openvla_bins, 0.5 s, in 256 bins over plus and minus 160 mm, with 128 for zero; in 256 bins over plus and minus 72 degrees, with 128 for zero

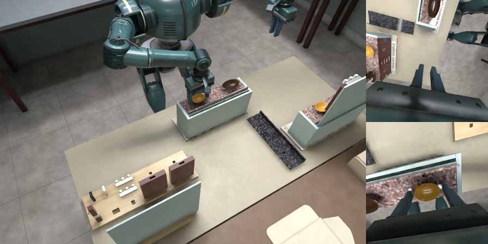R 67 -104 1139, 0 59 81, -88 39 -29, 75. L 374 -369 1087, 0 59 81, -48 -71 52, 18. Base. Camera 1039, 0 -59 -81

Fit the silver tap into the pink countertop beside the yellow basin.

128 109 103 128 128 128 173 128 128 128 128 128 128 42 128 128 128
